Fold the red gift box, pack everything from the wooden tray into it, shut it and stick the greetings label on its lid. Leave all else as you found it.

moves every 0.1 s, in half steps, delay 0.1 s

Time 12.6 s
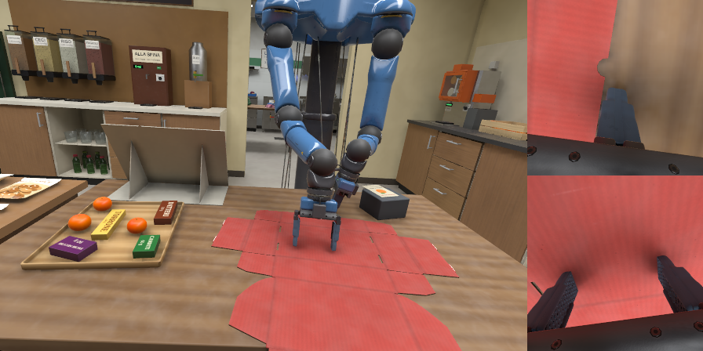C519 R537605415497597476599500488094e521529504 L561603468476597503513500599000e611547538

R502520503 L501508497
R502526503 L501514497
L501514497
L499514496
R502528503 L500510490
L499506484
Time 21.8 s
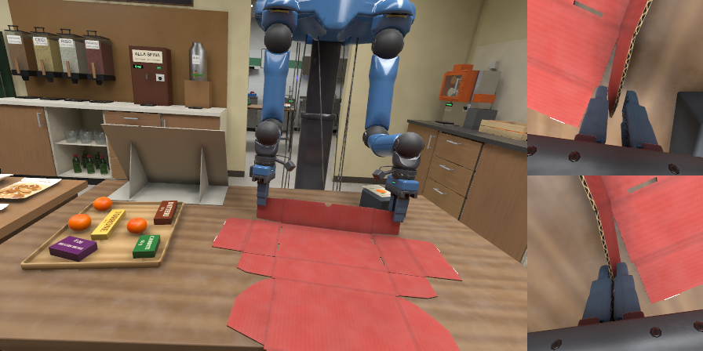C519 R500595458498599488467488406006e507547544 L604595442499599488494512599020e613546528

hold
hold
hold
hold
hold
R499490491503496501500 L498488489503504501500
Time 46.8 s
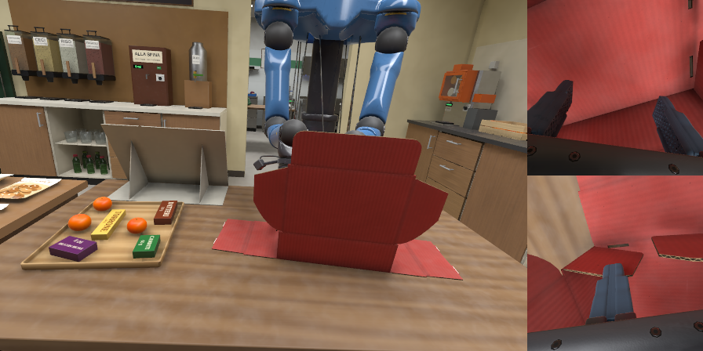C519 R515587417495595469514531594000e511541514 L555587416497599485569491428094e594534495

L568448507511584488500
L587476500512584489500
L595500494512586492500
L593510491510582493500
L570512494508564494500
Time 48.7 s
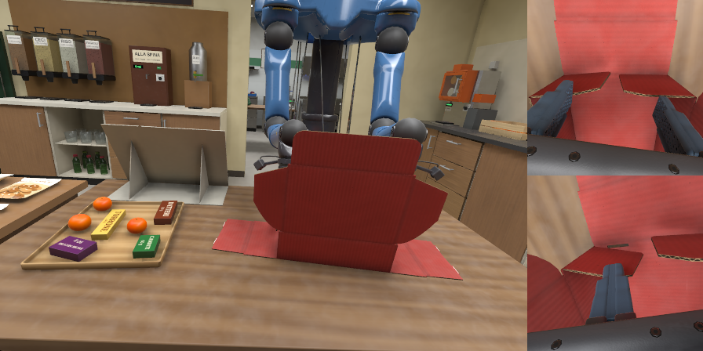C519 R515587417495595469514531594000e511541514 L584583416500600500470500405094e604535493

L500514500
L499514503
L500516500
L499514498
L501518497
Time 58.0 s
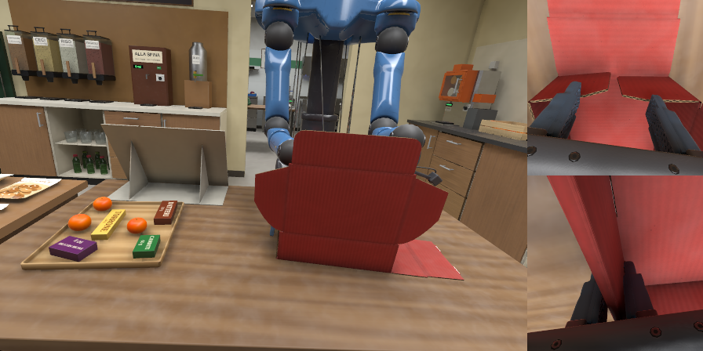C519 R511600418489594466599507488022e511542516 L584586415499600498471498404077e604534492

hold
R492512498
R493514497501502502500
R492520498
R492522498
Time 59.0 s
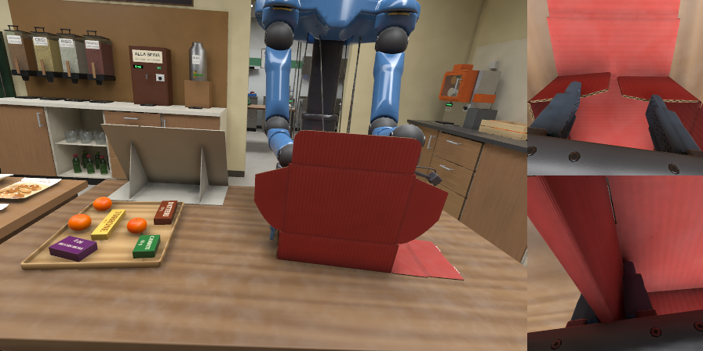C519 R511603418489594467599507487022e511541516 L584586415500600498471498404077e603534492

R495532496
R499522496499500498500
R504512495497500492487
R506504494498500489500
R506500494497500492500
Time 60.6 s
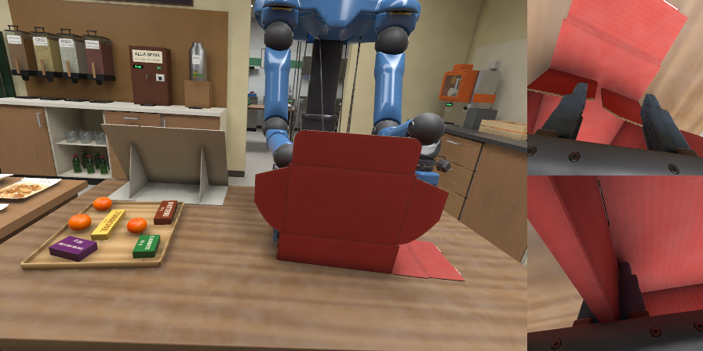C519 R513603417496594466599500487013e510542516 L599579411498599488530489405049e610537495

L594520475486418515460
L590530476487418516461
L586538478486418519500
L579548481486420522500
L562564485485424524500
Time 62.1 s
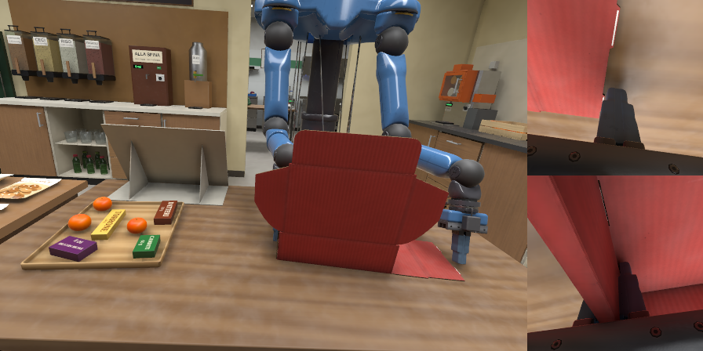C519 R513603417496594466599500487013e510542516 L629604402495594466599500487000e621540501

L502512499
L494508499
L487504502
L482506502
L482504502
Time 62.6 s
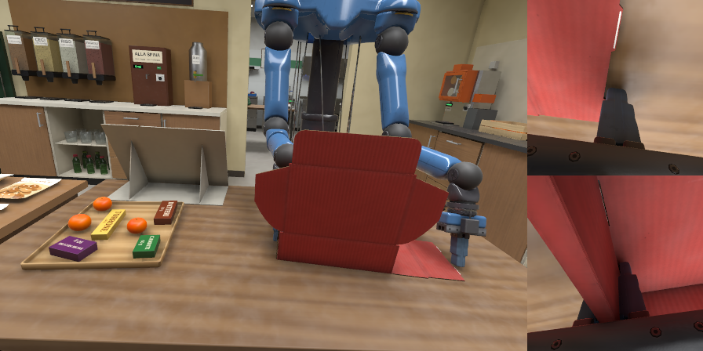C519 R513603417496594466599500487013e510542516 L629605402496594466599500487000e620539501

L487500502
L491492501
L493484500
L492480503
L489474502
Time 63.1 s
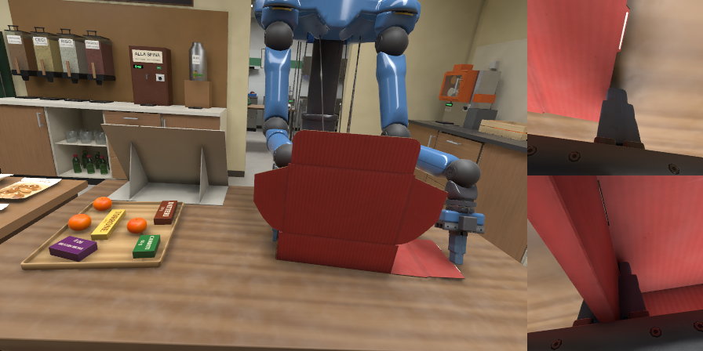C519 R512603417496594466599500487013e510542516 L627602402496594466599500487000e620540502

L487470502
L482466502
L478466503
L472466505
L467468505
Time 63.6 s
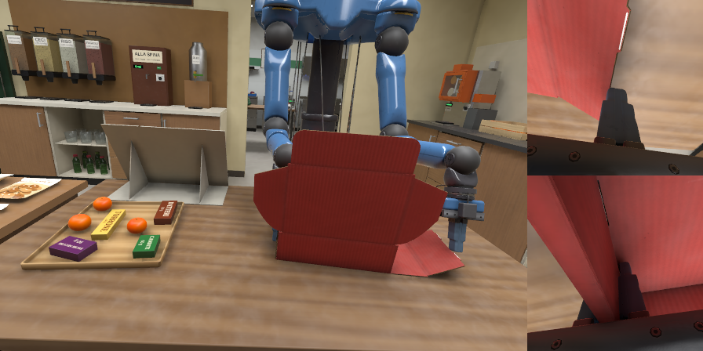C519 R512603417496594466599500487014e510542516 L624594403496594466599499487000e619540502

L462474504
L460478505
L456484506
L453490505
L450484507
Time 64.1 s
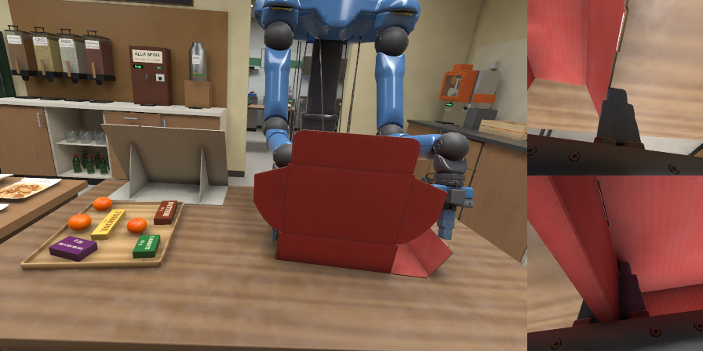C519 R512603417496594466599500487014e510542516 L614586404496594466599499487000e615541503

L451472506501500502515
L454462507
L456456506500500500535
L457458505
L456464503501500502540
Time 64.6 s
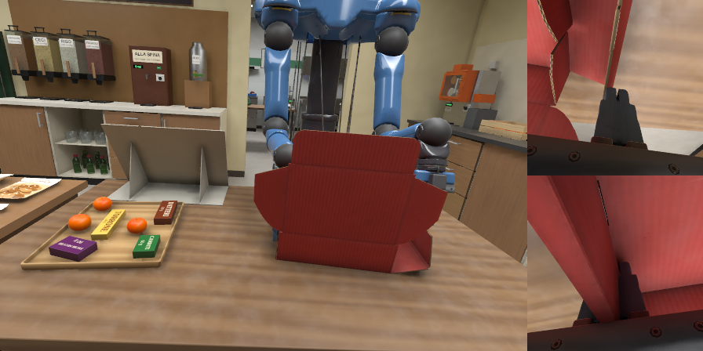C519 R513603417496594466599500487014e510542516 L602577406496594466599499488009e612541503

L450474505501500502539
L446484505498500501540
L444496506500500500530
L444508506500500500535
L448518506
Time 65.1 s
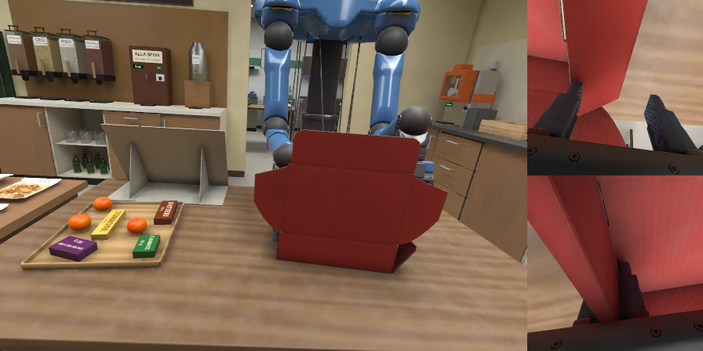C519 R513603417496594466599500487013e510542516 L588573407496594466599500488080e608540502

L458528506
L465536505
L469540504501502502495
L481534503
L496528501500500500486
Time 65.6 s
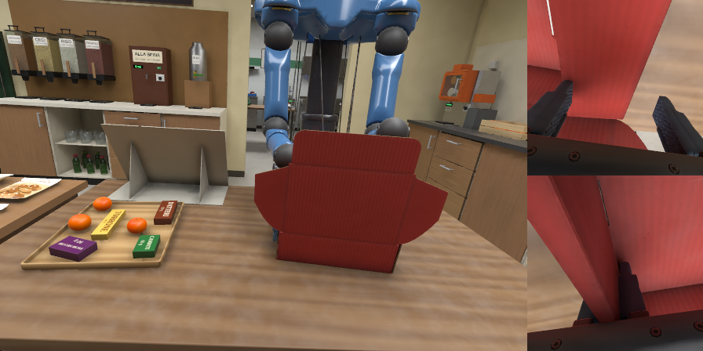C519 R513603417496594466599500488013e510542516 L578581409495594466599501487094e604540504

L498530501
L498534501500500500481
L498536501
L498534501502502499487
L500532500
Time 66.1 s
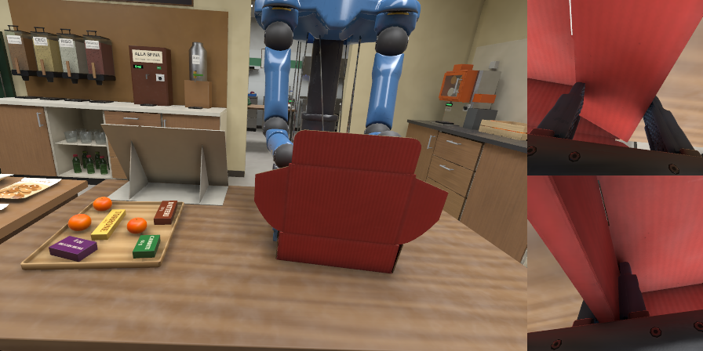C519 R513603417496594466599500488013e510542516 L577590409495594466599501488062e604541505

L504532499500500500487
L511528498
L507532500500500500490
L511524498500500500485
L513520498500500500490
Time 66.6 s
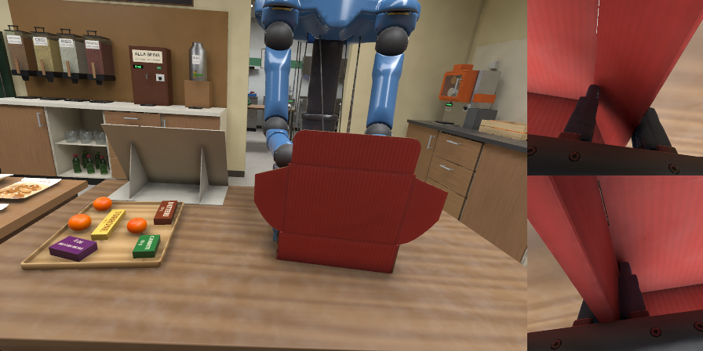C519 R513603417496594466599500487014e510542516 L579596409496594466599500488034e605541505

L519518497499500496490
L525516495500500490493
L525516495499500488500
L521516495498500487500
L515512497499500488500
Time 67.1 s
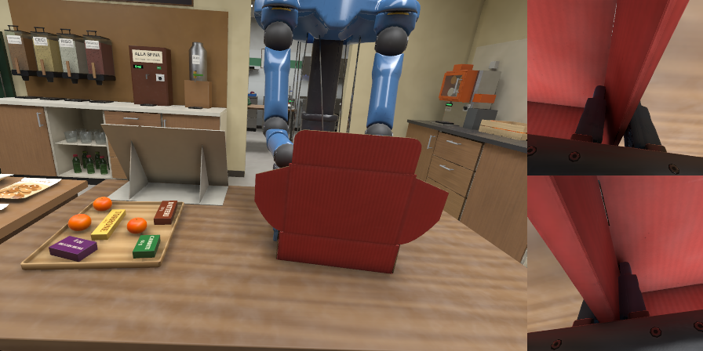C519 R513603417496594466599500487013e510542516 L583600408501594465599494487024e605541505

hold
hold
hold
hold
hold
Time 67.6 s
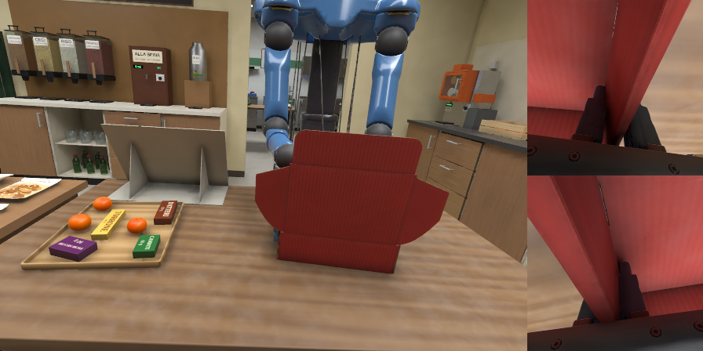C519 R513603417496594466599500487013e510542516 L584600408503594465599492487024e605541505

hold
hold
hold
hold
hold
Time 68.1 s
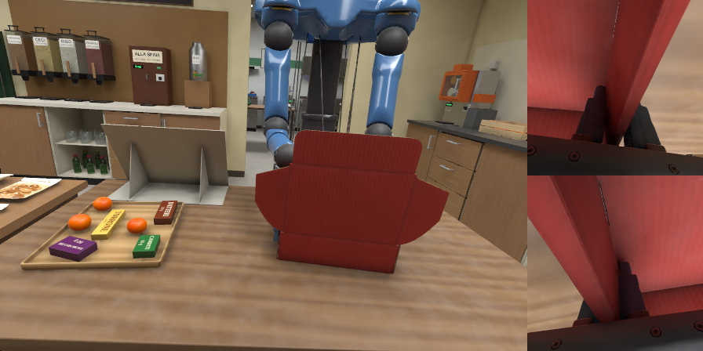C519 R513603417496594466599500487013e510542516 L584600408503594465599492487024e605541505

hold
hold
L507504500
L507508500
hold
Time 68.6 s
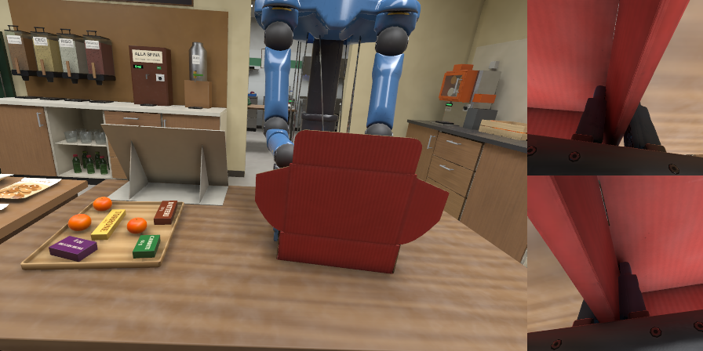C519 R513603417496594466599500487013e510542516 L584601408503594465599492487024e605541505

hold
R500500500500500500500 L500500500500500500500
hold
hold
hold
hold
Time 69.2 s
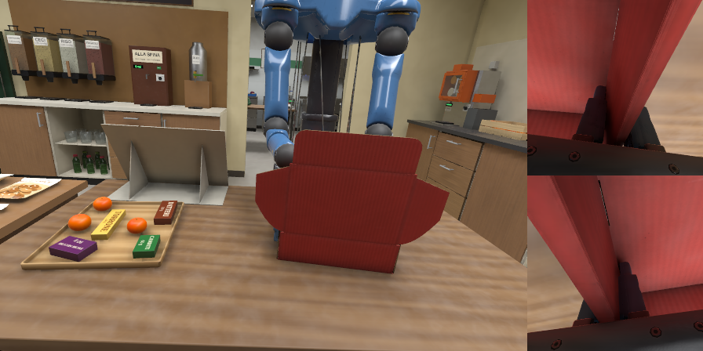C519 R513603417496594466599500488013e510542516 L584601408503594465599492487023e605541505

L506500498
L511502498501500497500
L509506496
L506512498499500498500
L506518498
L506522501
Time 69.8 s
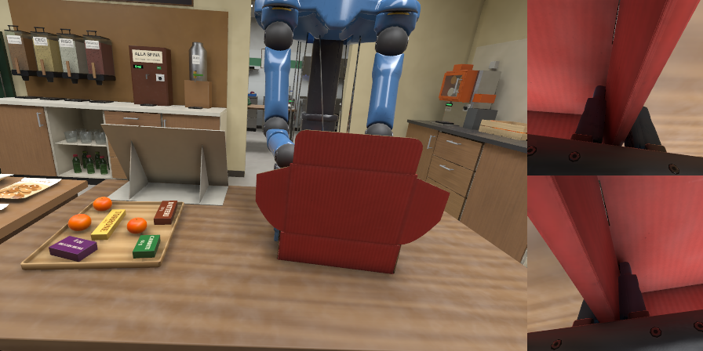C519 R514603417496594466599500487013e510542516 L585602407503594465599492487024e605541504

L506528501
L506532501
L504532499
L503530501
L498520501499500503500
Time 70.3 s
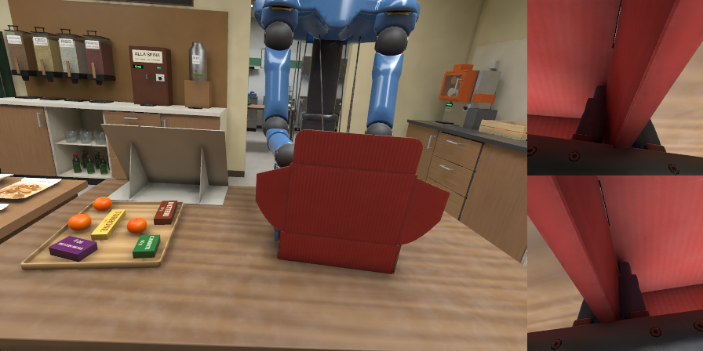C519 R514603418496594466599500487013e510541516 L584603408503594466599492487023e605540503

L494510502500500510484
L493502500498500511500
L493498500497500509500
hold
hold
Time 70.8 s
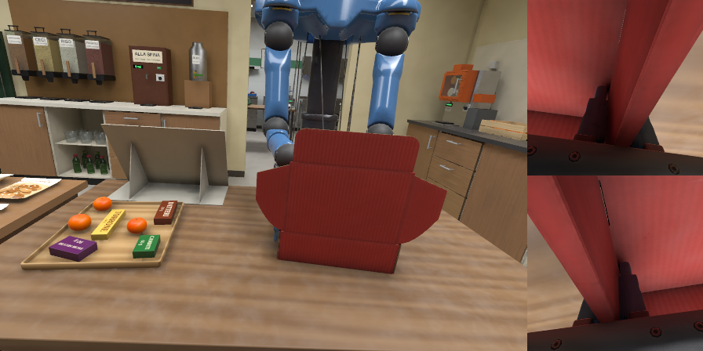C519 R513603417496594466599500488013e510542516 L583603408496594467599500487014e606541504

hold
hold
hold
R494470506500496500500 L497470517497496499500
R490442517500492500500 L492444539497490499500
R482454541500486500500 L484454573500486500500
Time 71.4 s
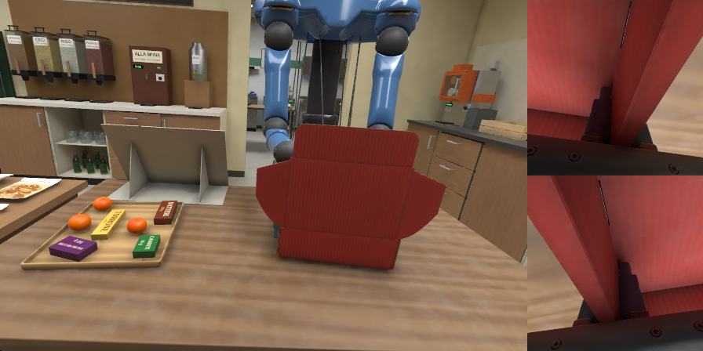C519 R513599418497594466599500490013e510542517 L582599410496594466599500490013e606541506

R472480562502484499500 L476480603500484500500
R469494572500482500500 L471494614499482498500
R469496572500482500500 L469498615499482498500
R472500572502482499500 L469500615500484500500
R473502571503482501500 L470502617500484500500
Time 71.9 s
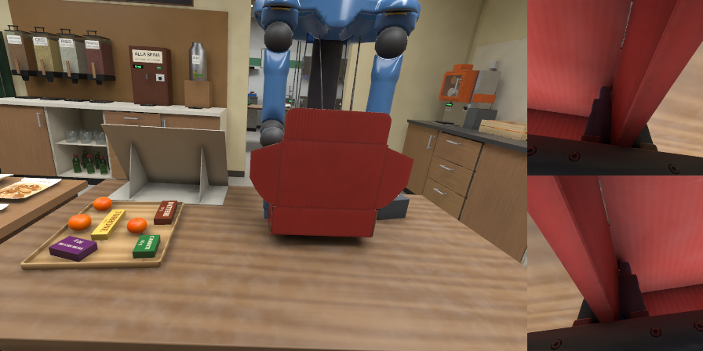C519 R505594435502594465600500506013e507546533 L575594438502594466600500506013e610547527

R475502570503482501500 L469504615500482500500
R473504571503482501500 L469504615500482500500
R475510570502482499500 L466510614500484500500
R476518564500484500500 L469518608500484500500
R487528538501486502500 L480528571500488500500
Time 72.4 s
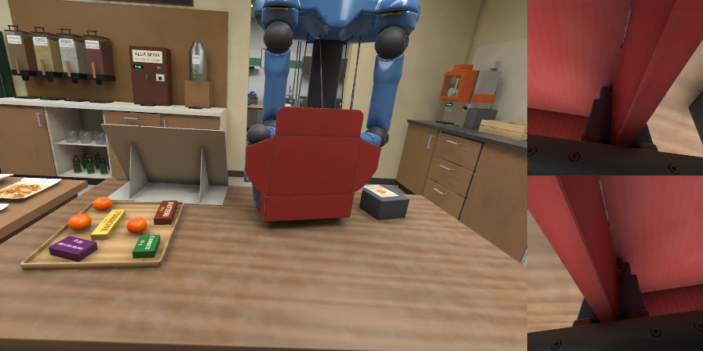C519 R498596454508594466597500523014e508548550 L566596470508594466597500523013e620547542

R496534512503492501500 L492534534502492499500
R499528498503496501500 L498530511
R499518496 L499522503500498500500
R499512498 L500514500
R500506500500500500521 L501508502499500498521
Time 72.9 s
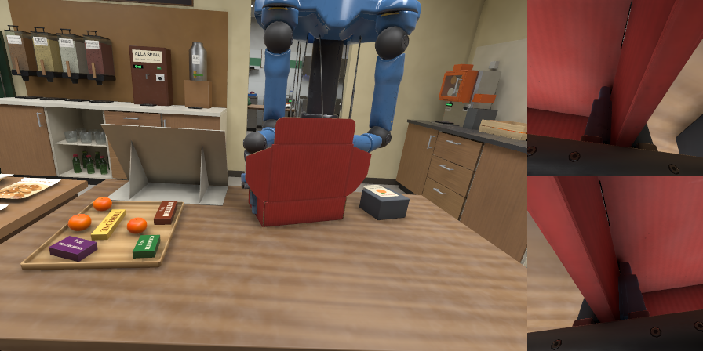C519 R497603457510594468596500529014e509547554 L564603477510594468596500529013e623547544

hold
hold
hold
hold
R501504502
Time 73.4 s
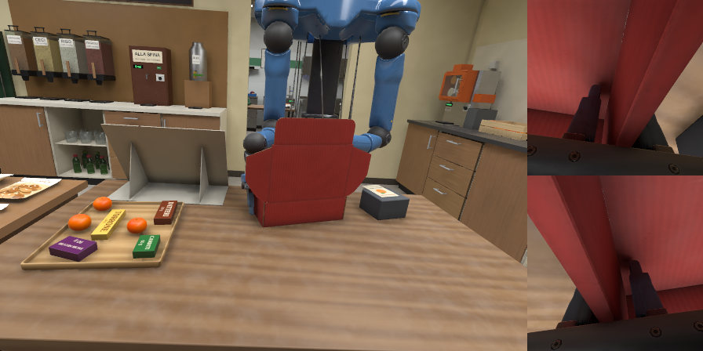C519 R497603457510594468596500529034e509547554 L564603477510594468596500529034e623547544

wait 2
R501452502 L502484499
R498400501500502500500 L502464499
R492380496502510499500 L499452498
R482386491503520498534 L498452501
R453404474504526499500 L500452500
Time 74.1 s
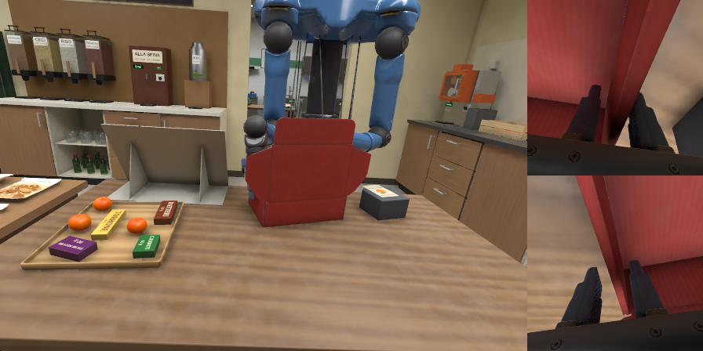C519 R496583457508594468597499524034e508548549 L565596477510594467596500529034e622547544

R425424457506528498500 L499452498500502500500
R408436446506530498500 L499454498503510501500
R403442445506530498500 L497454499504518499500
R404444447504530499500 L501454502506522498500
R405444448504528502500 L508458504506522498500
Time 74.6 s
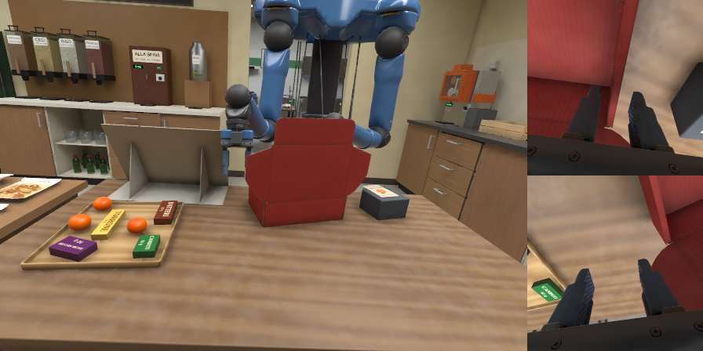C519 R474564444502596472600497497067e498544524 L564582477507595468598499519034e621547543

R404446447504528502500 L522470507504522499500
R404448447503530501500 L534482511503522501500
R405448446501530502500 L542494513503522501500
R405448446501530502500 L543502514504524499500
R404448447501528502500 L543504514504524499500
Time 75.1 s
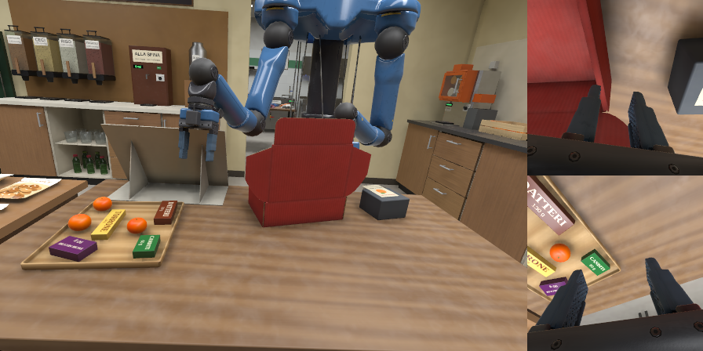C519 R447550429494597475595498470068e482531503 L572577479500596471600499498034e627546550

R403448445501528502500 L543506514503522501500
R403448445499530503500 L543506514503522501500
R407450447499528503500 L542506513502522499500
R427462460499522503500 L534506511500516500500
R453474474498514504500 L522504507500510500500
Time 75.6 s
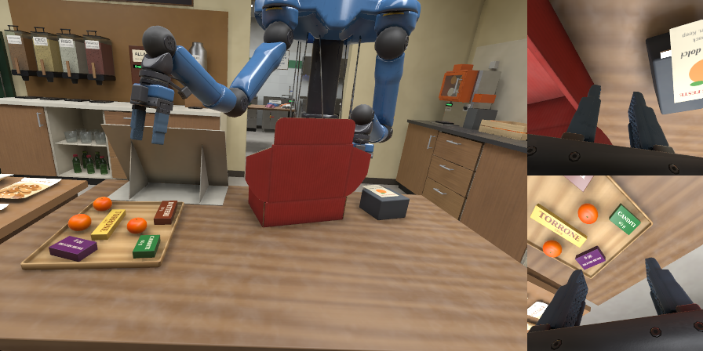C519 R421536415487597479584500446068e468511487 L584578483494597475597500476034e631543562

R478488486 L511502505500506500500
R495496496498502501500
hold
hold
hold
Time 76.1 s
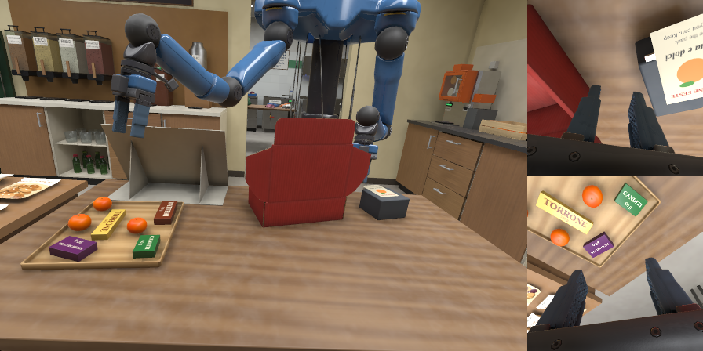C519 R417534413485597479581500442068e467509486 L586579484493597475596500473034e631542564

hold
R498498501
R501496504
R501496504 L503498501
hold
L500500500
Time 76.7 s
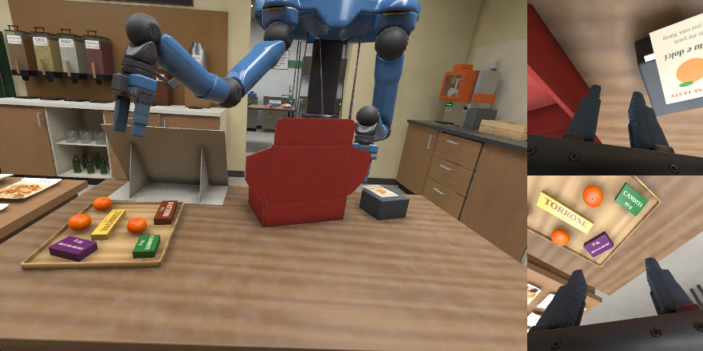C519 R417533413485596479581500442068e467509487 L586579484493597475596500473034e631542564

hold
hold
B499498502
B498494507
B495489514
B493483520
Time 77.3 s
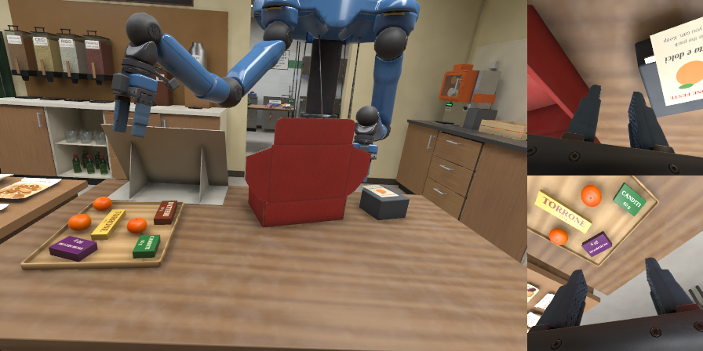C519 R419533411485597478583500444068e466509486 L586579485494597475597500475034e629542566

B491477527
B490473532
B488469538
B487464542
B485460547
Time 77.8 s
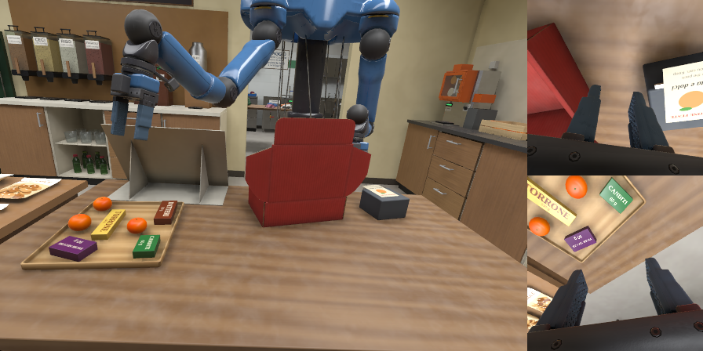C519 R423533402488597477588500453068e463509482 L581579494497597474599500486034e617542578

B485458550
B484456553
B483454555
B483453557
B483452557
